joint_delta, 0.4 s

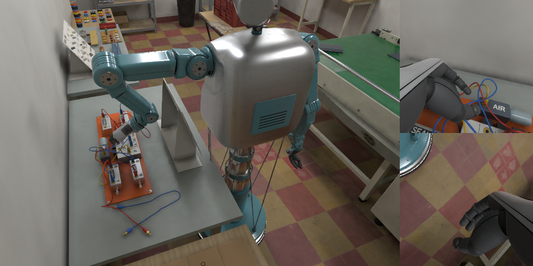R joints -14 14 0 33 0 -23 0, -22 -415 569, -68 -22 -70, 73 -11 -67, 25, tips 15 27 124, 21 67 125, 4 67 126. L joints -3 100 -71 132 4 -81 -136, 160 573 969, 57 32 -76, 56 -83 7, 14, tips 15 -27 125, 16 -67 126, 6 -44 74. Torso joints 436. Base. Camera -797 554 1795, 69 -28 -67, -36 -93 2

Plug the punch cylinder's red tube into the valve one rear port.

R500500500500500500500501t500500500i500500500m500500499 L404564404533347550496501t500500500i500500500m500500500 B500500500
